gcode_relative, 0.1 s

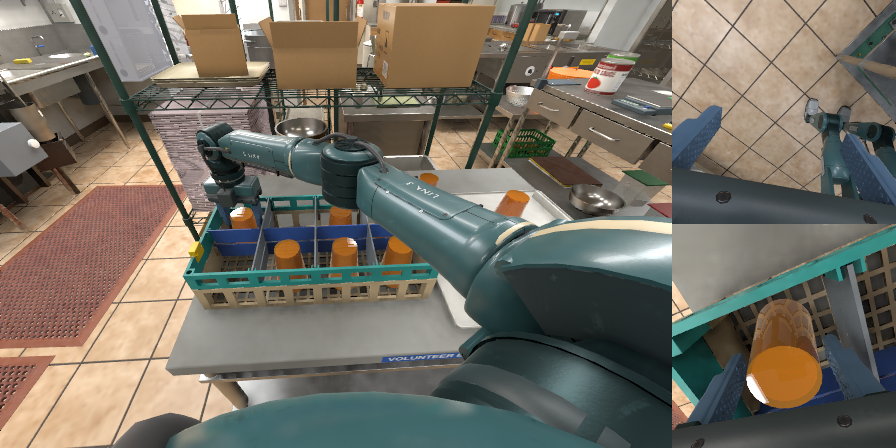R 632 -117 92, 0 0 -100, -63 -78 0, 71. L 374 433 257, 0 0 -100, 0 -100 0, 110. Base. Head -33 42. Camera 99 -46 517, 62 -41 -67, -55 -84 0

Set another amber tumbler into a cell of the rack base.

T1 G91 G1 X0.0 Y-0.1 Z9.1
